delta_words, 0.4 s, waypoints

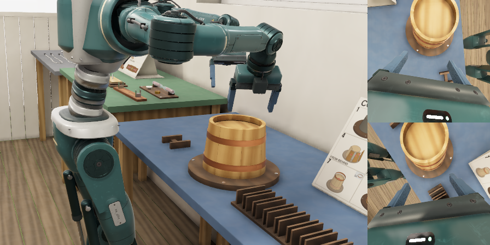R 191 275 1140, -4 90 43, 100 0 9, 100. L 166 275 1449, 5 91 -42, -100 1 -10, 100. Base. Camera 1330, 1 28 96, 100 -4 0

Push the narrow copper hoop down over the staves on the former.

done
